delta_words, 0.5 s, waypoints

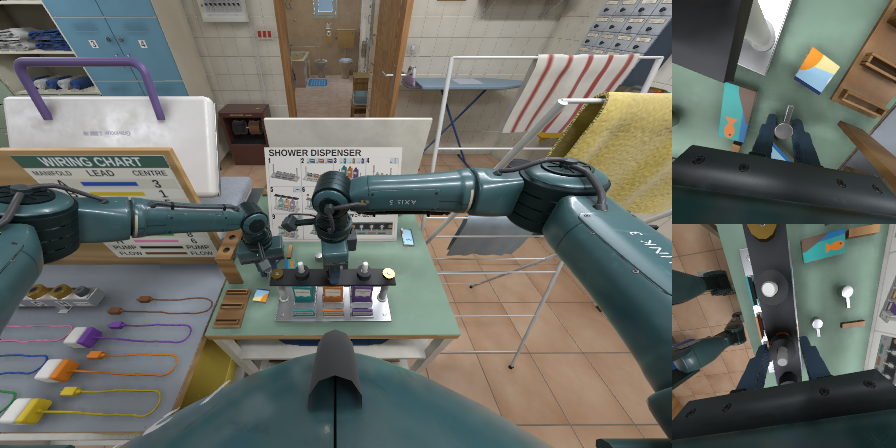R -6 427 300, 0 100 0, -9 0 100, 43. L -195 550 378, -1 100 0, -98 -1 -18, 23. Base. Head 0 44. Camera 566, 0 69 72, 100 0 0

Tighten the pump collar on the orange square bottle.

R near 1 ccw 41 L right 0 tipaway 0 close 9 B500500500
